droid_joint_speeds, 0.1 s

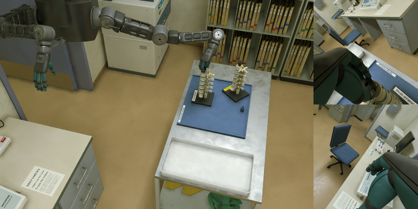R joints 110 7 -86 77 70 -90 76, 591 72 589, 3 2 -100, 99 -11 3, 96, tips 15 -12 123, 21 106 124, 4 106 125, -13 107 122. L joints -7 63 100 32 31 -114 -117, 76 837 286, 0 0 -100, -86 51 0, 21, tips 17 -29 125, 24 -66 125, 6 -65 125, -10 -43 56. Torso joints 578. Base. Camera 1668 710 1604, -68 -8 -72, -9 100 -2

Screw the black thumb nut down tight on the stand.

[0.00, 0.00, 0.00, 0.00, 0.00, 0.00, -0.01, 0.00, 0.000, 0.000, 0.000, 0.000, 0.000, 0.000, 0.000, 0.000, 0.000, 0.000, 0.000, 0.000, 0.08, -0.08, -0.11, 0.17, -0.01, -0.11, -0.01, 0.93, 0.000, 0.000, 0.000, 0.000, 0.000, 0.000, 0.000, 0.000, 0.000, 0.000, 0.000, 0.000, -0.001, 0.000, 0.000, 0.00]
